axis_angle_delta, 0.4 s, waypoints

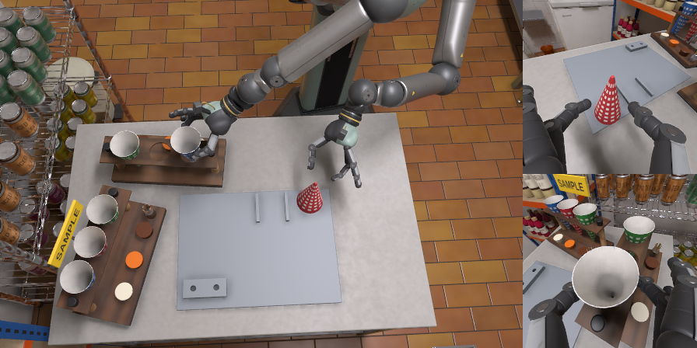R 416 -633 211, 18 -79 -58, -98 -21 -1, 60, tips 0 -44 145, 23 86 140, 0 34 146, -23 87 141. L 547 -284 145, 63 -56 -54, -66 -75 1, 54, tips 0 36 145, 23 -102 129, 0 -35 146, -23 -102 129. Base. Camera 974 -561 1255, -38 9 -92, 21 98 1

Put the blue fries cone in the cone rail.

right position: -0.1 0.1 -0.9; rotation: -0.04 -0.03 -1.00 17.9; gripper: 4.6; thumb: 0.0 0.3 0.0; index: 0.0 0.0 0.0; middle: 0.0 -0.7 -0.1; ring: 0.0 0.0 0.0
left position: 0.0 0.0 0.0; gripper: 5.4; thumb: 0.0 0.0 0.0; index: 0.0 0.0 0.0; middle: 0.0 0.0 0.0; ring: 0.0 0.1 0.1
base: 0.0 0.0 0.0
